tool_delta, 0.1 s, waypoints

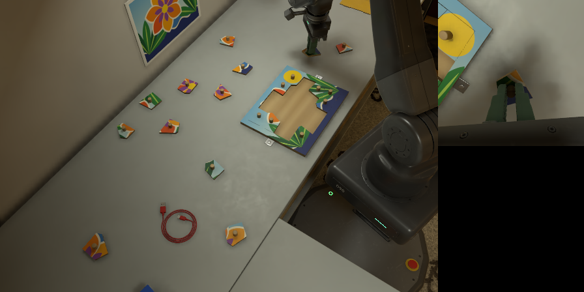R 243 882 962, 0 100 0, -14 0 99, 11. Base. Camera 937, -6 83 55, 100 8 0

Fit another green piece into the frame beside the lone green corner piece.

R515447485500500522489 B501500501
